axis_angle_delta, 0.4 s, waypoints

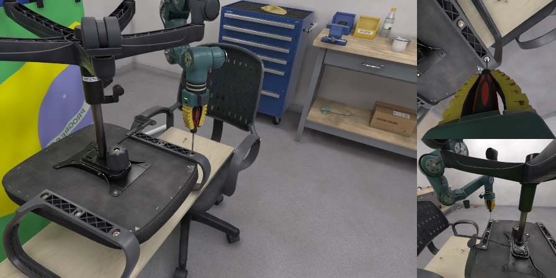R 114 -157 885, 2 -4 -100, 35 94 -3, 15. Base. Camera 529 -955 1425, -34 76 -55, 89 45 7

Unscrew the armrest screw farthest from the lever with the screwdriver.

position: 0.2 -0.3 -0.4; rotation: -0.02 -0.02 1.00 55.0; gripper: 0.3
base: 0.0 0.0 0.0
